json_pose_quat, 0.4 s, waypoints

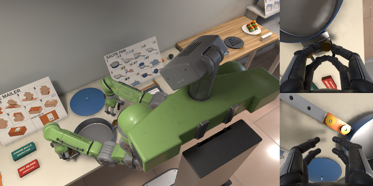R 539 153 910, 0 0 -100, -57 82 0, 32, tips 18 -24 147, 18 24 146, -18 24 146, -18 -24 147. L 420 507 881, 0 0 -100, -95 32 0, 18, tips 19 17 145, 18 -17 146, -18 -3 146, -18 6 145. Base. Camera -262 354 2041, 57 -28 -77, -48 -88 -3
{"right": {"position": [0.539, 0.153, 0.910], "rotation": [0.000, -0.299, 0.954, 0.002], "gripper": 0.032, "thumb": [0.018, -0.024, 0.147], "index": [0.018, 0.024, 0.146], "middle": [-0.018, 0.024, 0.146], "ring": [-0.018, -0.024, 0.147]}, "left": {"position": [0.420, 0.507, 0.881], "rotation": [0.000, 0.585, -0.811, 0.002], "gripper": 0.018, "thumb": [0.019, 0.017, 0.145], "index": [0.018, -0.017, 0.146], "middle": [-0.018, -0.003, 0.146], "ring": [-0.018, 0.006, 0.145]}, "base": [0.000, 0.000, 0.000]}

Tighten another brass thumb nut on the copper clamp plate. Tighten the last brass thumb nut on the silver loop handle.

{"right": {"position": [0.528, 0.149, 0.910], "rotation": [-0.001, -0.282, 0.959, 0.002], "ring": [-0.018, -0.024, 0.146]}, "left": {"position": [0.421, 0.506, 0.882], "rotation": [0.002, 0.561, -0.828, 0.002], "gripper": 0.003, "thumb": [0.018, -0.013, 0.129], "index": [0.018, 0.026, 0.118], "middle": [-0.018, 0.038, 0.111], "ring": [-0.018, -0.034, 0.113]}}
